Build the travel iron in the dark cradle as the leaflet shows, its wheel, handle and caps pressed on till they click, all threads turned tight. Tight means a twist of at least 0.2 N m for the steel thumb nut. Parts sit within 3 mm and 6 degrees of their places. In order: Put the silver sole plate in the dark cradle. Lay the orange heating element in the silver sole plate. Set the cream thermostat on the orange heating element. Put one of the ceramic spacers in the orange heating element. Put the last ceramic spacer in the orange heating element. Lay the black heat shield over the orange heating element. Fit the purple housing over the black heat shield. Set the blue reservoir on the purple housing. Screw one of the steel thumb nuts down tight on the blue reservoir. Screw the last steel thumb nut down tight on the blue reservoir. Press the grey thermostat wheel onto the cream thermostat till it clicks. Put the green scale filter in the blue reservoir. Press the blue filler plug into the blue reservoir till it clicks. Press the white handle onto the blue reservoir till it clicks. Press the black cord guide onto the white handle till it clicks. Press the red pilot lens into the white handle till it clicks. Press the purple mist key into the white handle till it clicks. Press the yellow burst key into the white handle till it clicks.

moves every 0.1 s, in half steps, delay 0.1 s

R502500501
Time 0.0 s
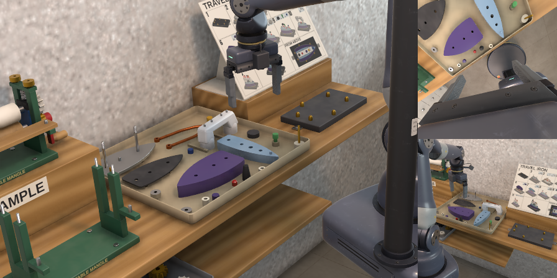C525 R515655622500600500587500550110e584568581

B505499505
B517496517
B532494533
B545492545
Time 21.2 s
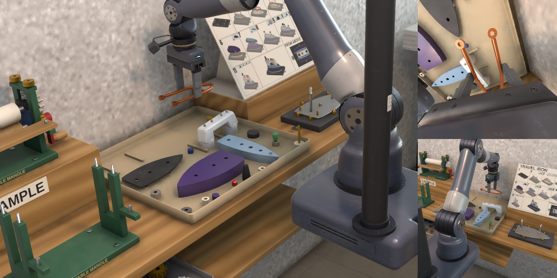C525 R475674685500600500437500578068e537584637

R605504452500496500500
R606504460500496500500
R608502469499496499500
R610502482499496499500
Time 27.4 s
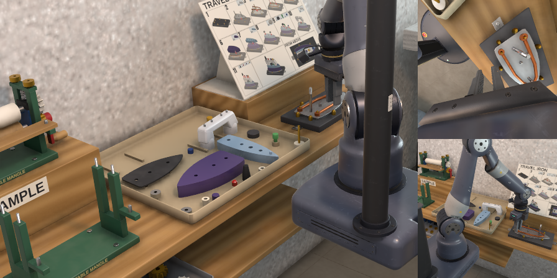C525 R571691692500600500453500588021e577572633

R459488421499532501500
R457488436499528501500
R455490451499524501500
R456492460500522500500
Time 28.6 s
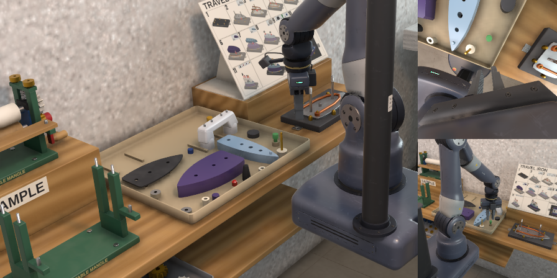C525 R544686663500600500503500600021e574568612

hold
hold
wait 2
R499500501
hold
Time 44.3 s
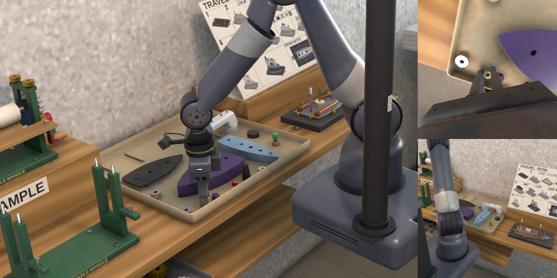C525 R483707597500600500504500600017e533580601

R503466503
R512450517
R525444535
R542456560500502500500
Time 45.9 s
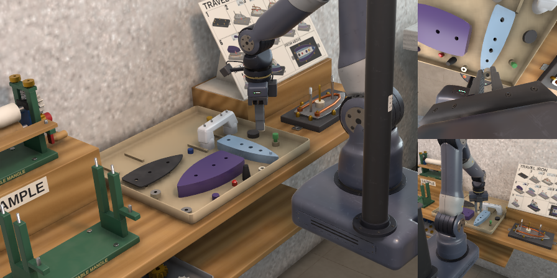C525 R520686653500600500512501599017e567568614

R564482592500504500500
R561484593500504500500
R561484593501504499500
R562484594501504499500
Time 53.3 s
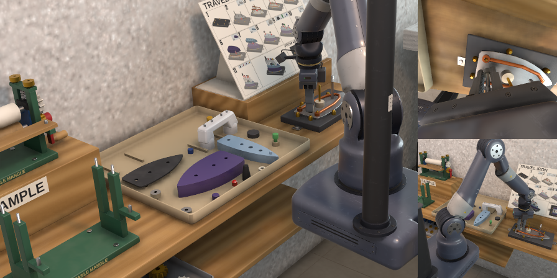C525 R557701708500600500521500598017e569581651

hold
hold
hold
R499504499500500500500
hold
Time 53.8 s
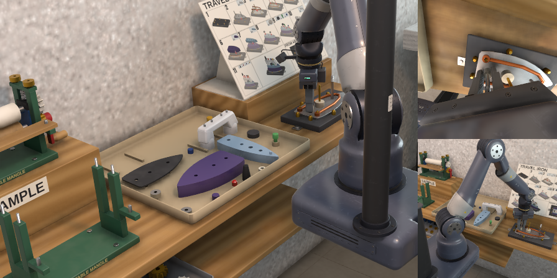C525 R556702708500600500521500598024e569581652

R501498499
R501490499
R501476499
R500456500
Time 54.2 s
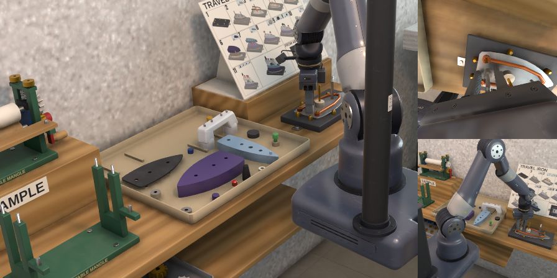C525 R556701708500600500521500598030e569581651

R500434500
R501420499
R501416499
R496434487500502500500
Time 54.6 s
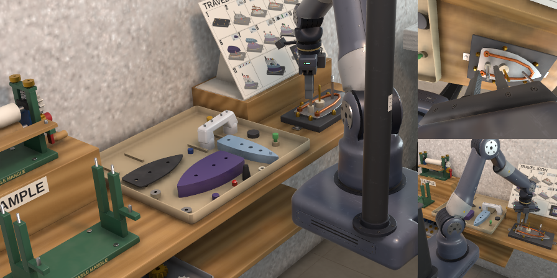C525 R556688708500600500521500598030e571577644

R485462472500506500500
R472488448500510500500
R462508427500514500500
R455516412500516500500
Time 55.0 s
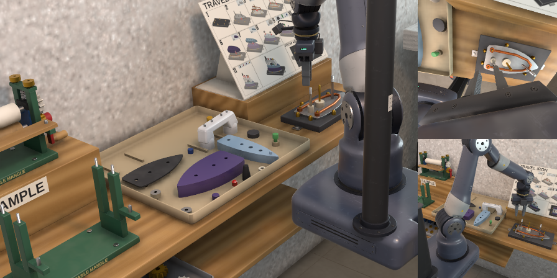C525 R553679702500600500525500597030e571573634

R453518407500518500500
R453520407500518500500
R452520406499518501500
R453520407499518501500
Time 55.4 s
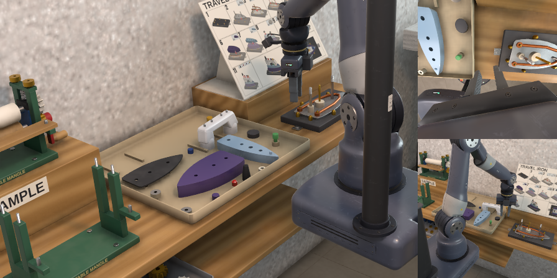C525 R543683683500600501537499593030e570570624

R453518407499518501500
R453518407499518501500
R453520407499518501500
R453520410499518501500
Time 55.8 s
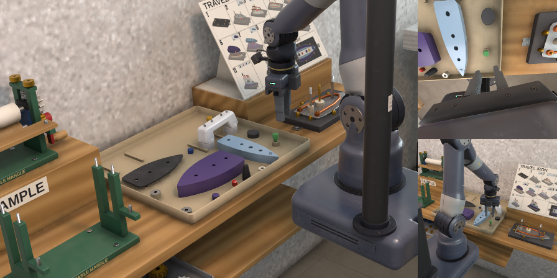C525 R533687662500600500550500587030e570568615

R452518409499518501500
R455518412499516501500
R455518412499516501500
R461516428499514501500
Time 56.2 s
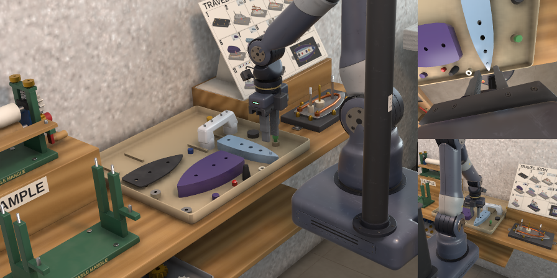C525 R523691642500600500561500580030e568568611

R474510452499510501500
R487506473
R494502489499502501500
hold
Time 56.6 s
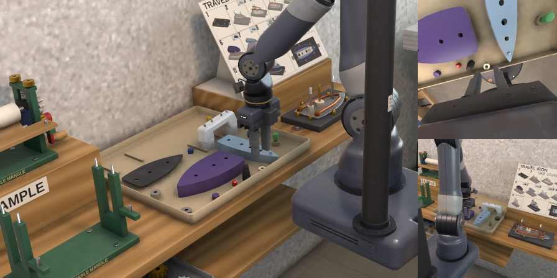C525 R517694630500600500566500575030e565568610

hold
hold
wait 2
R501500501
hold
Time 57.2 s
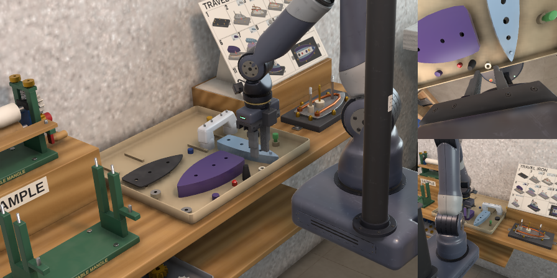C525 R517694630499600500567501574030e565568610

R501500501
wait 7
R501508501500500500495
R501520501
R500528500
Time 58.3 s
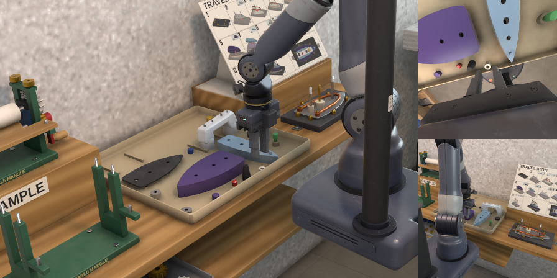C525 R517696630499600500567500574025e564569610

R500530500499500499500
R501528501
R501524501
R500520500
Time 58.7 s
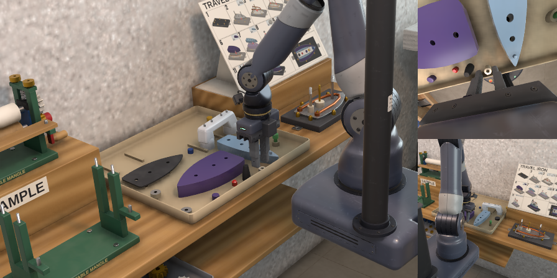C525 R517702630500600499567500574025e557570613

R500516500
R501508501
R503504500
hold
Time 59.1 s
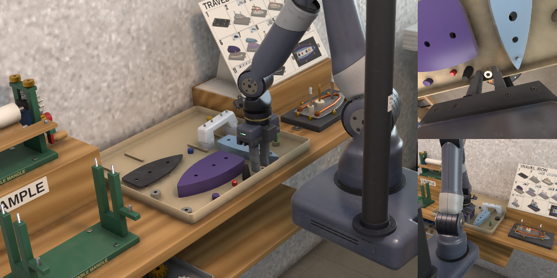C525 R517705631500600499567500574025e553572615

hold
R501498501500500500487
hold
hold
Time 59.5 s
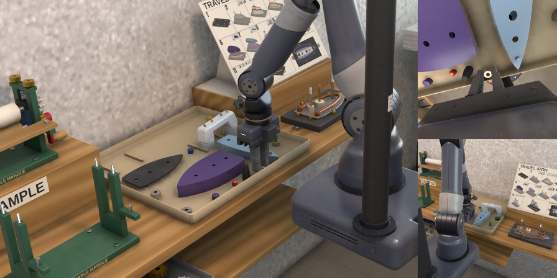C525 R517705630500600499567500574017e553572615

hold
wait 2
R500484500
R501466501
R507448510
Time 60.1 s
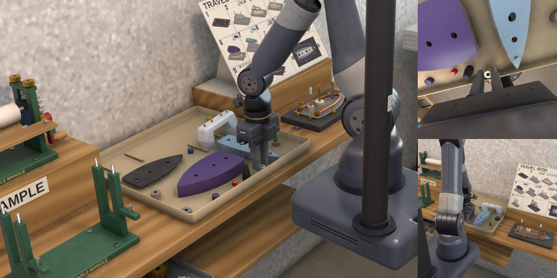C525 R517703630500600499567500574017e554571615

R514440522
R529450548
R545464574
R554474588
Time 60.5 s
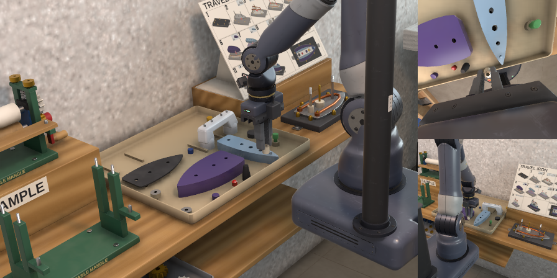C525 R521691638500600499567501574017e567568611

R554478591
R555480593
R556480594
R555480593
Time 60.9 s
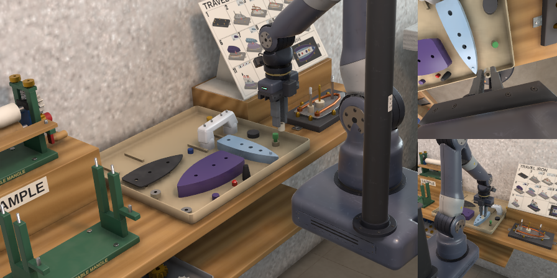C525 R533686658499600499567501574017e571568612

R556480594
R555480593
R556480594
R555480593
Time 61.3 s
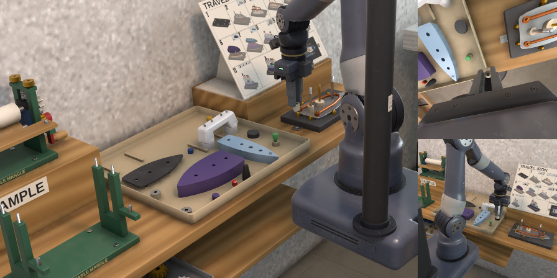C525 R544682678499600499567501574017e572569619

R555480593
R554480594
R554480594
R555480593
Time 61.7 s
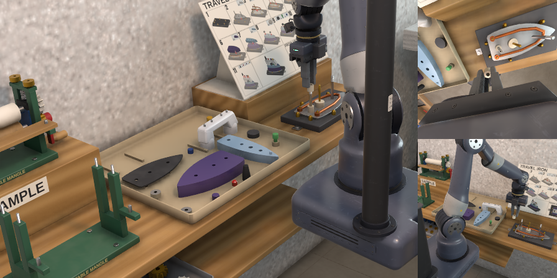C525 R556677698500600499567501575017e573571629

R556480591
R555480593
R551482588
R545496577
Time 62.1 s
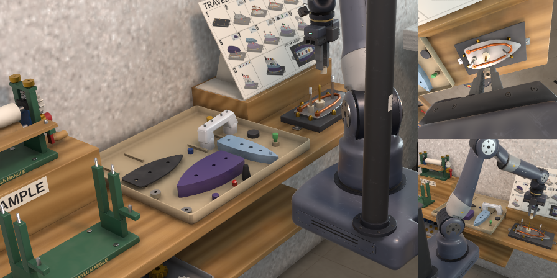C525 R568673719500600499567501575017e575576642

R536514560
R520526534
R509530511
R501520501
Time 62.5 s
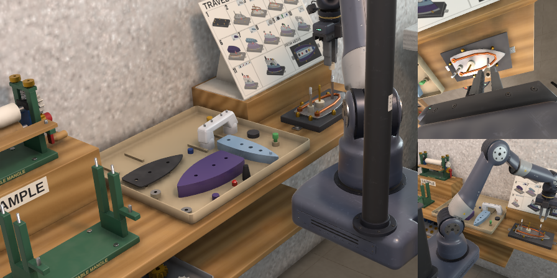C525 R574676730500600499567501575017e578582653

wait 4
R500498497
hold
R500498497
hold
